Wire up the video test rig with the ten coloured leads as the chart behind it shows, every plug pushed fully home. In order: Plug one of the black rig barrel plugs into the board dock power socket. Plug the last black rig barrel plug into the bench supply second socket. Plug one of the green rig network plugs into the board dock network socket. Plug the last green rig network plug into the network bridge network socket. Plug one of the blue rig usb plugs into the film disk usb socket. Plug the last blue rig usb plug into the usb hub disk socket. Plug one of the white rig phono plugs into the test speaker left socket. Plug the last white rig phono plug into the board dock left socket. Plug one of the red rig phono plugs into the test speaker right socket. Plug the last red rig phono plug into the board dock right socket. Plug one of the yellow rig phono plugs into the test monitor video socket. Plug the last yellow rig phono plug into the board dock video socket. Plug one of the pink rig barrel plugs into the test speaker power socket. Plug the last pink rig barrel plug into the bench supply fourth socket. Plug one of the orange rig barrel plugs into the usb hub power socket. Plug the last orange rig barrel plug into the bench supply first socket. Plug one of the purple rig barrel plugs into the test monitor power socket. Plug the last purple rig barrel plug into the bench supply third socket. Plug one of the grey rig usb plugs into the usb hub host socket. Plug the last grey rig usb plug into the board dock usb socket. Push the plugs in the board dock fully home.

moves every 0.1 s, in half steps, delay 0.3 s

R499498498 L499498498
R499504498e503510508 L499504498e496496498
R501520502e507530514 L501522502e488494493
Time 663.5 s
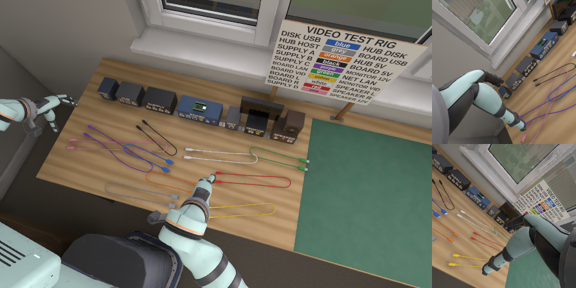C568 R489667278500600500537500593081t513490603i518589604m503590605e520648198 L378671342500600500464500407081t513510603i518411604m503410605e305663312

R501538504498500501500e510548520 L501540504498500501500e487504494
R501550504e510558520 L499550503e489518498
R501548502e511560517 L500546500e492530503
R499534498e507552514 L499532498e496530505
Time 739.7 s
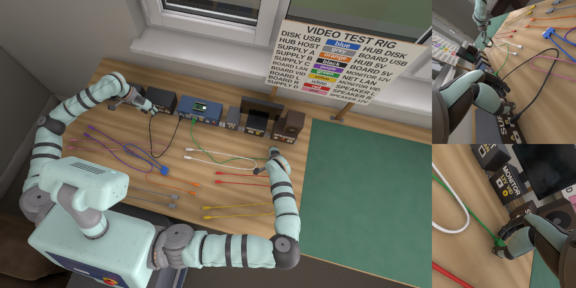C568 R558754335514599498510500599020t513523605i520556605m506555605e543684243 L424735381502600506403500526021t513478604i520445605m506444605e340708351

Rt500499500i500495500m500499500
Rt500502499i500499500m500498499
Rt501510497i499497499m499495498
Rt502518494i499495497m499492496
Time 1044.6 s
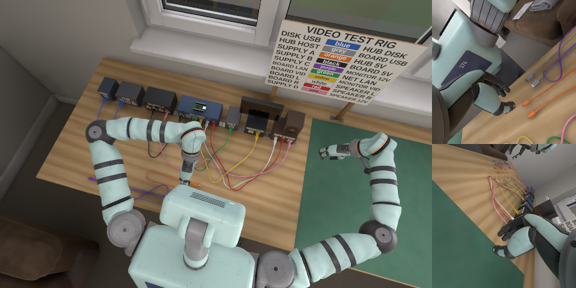C568 R608732329501600506403500526020t513523604i520556605m506556606e612687253 L471722306500600500519500598020t512477604i520444605m505444605e406676328

L508570497
L507562496
L504544495
L501522497
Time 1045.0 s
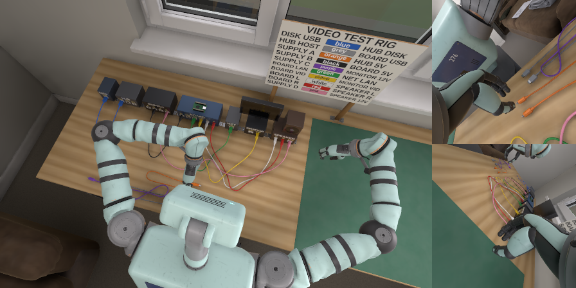C568 R608732329501600506403500526020t513523604i520556605m506556606e612687253 L473735306499600500519500598020t512477604i520444605m505444605e409683331

hold
hold
hold
hold
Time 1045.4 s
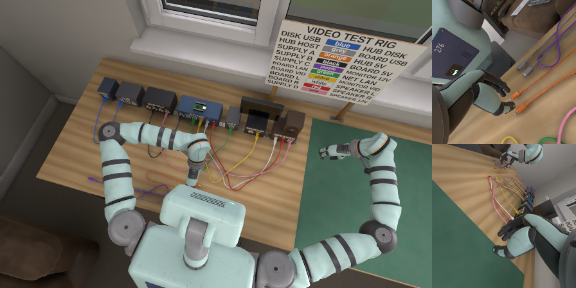C568 R608732329501600506403500526020t513523604i520556605m506556606e612687253 L474742305499600500519500598020t512477604i520444605m505444605e410686332

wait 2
L497512502500502500500
L498528508500504500500
L498536511500504500500
L497538509502504499500
L496534505
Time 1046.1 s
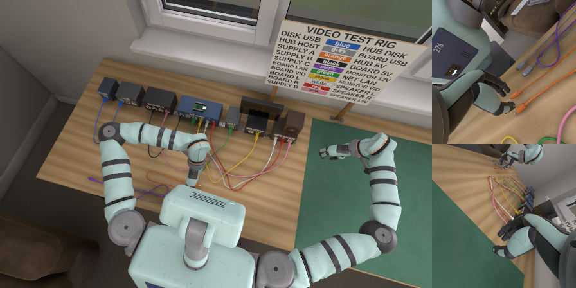C568 R608732329501600506403500526020t513523604i520556605m506556606e612687253 L474744306499600500520500598020t512477604i520444605m505444605e411688332

L498526501
L499520498
L499514498
L497506499
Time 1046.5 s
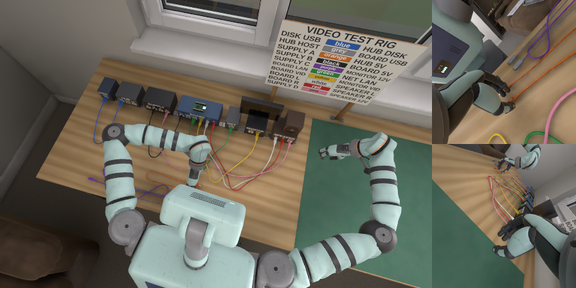C568 R608732329501600506403500526020t513523604i520556605m506556606e612687253 L473753308500600500522500598020t512477604i520444605m505444605e412692333

hold
hold
hold
hold
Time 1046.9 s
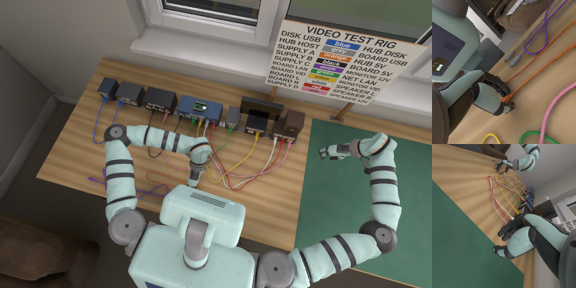C568 R608732329501600506403500526020t513523604i520556605m506556606e612687253 L474755308500600500522500598020t512477604i520445605m505444605e412693333

hold
Lt501500501
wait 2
Lt501501500
Lt501497500i500503500m500502500
Lt500495500i500505500m500505500
hold
Lt500493500i500506500m500505500
Lt500493499i500505500m500505500
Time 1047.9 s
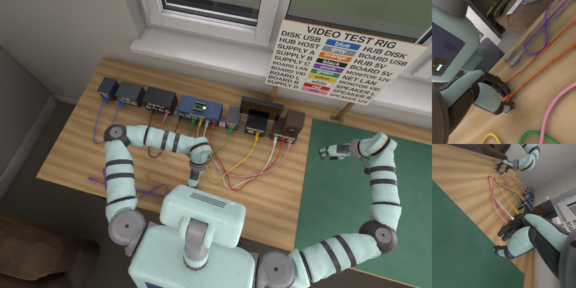C568 R608732329501600506403500526020t513523604i520556605m506556606e612687253 L474755308500600501522499598018t512476605i520446606m505446605e412693333

Lt500492499i500505500m500505500
Lt500491499i500506500m500505500
Lt500496499i500506500m500500499
Lt501492498i500502499m500502499
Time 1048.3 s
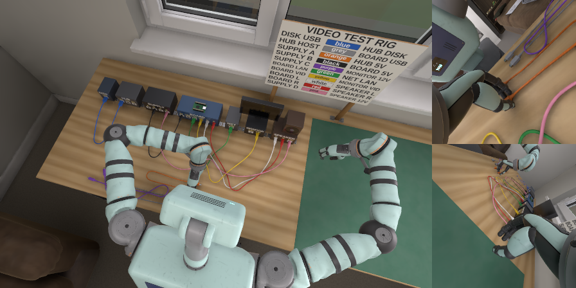C568 R608732329501600506403500526020t513523604i520556605m506556606e612687253 L474755308500600501522499598010t512474606i520452606m505452605e412693333

Lt502484494i499504497m500505497
Lt502477492i498507496m499509496
Lt503476491i498508495m499509496
L497498499t502479492
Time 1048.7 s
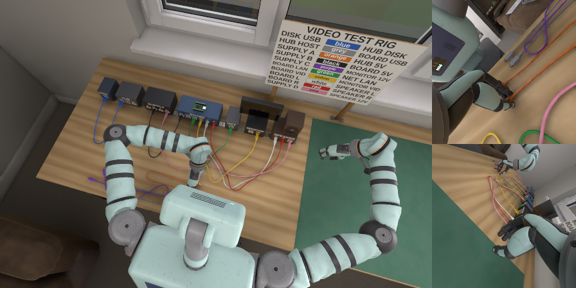C568 R608732329501600506403500526020t513523604i520556605m506556606e612687253 L474755308500600501522499598007t512473605i520455606m506453605e412693333

L497480499t502478491i497509496m499510495
L495458503498496501500
L484444527499480498500
L471440555499464498500
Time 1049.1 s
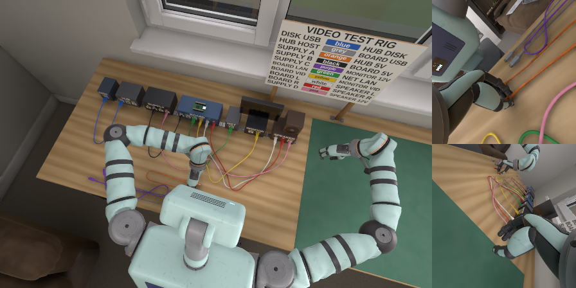C568 R608732329501600506403500526020t513523604i520556605m506556606e612687253 L473753308500600501522499598005t512471605i521454605m505452605e412692333

L460444578500450500500
L456452593500440500500
L456458591500440500500
L462462580500448500500
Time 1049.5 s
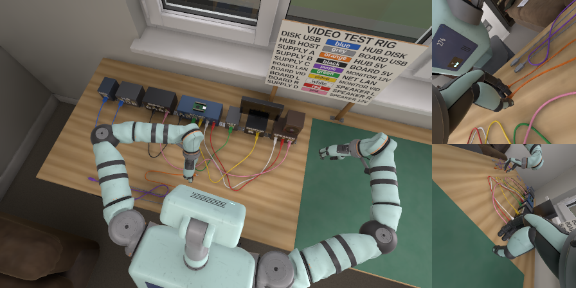C568 R608732329501600506403500526020t513523604i520556605m506556606e612687253 L468741320500600500496500600005t512470605i519454605m504452605e400686329

L470470560500460500500
L480480542503472501500
L490490521503484501500
L496496505
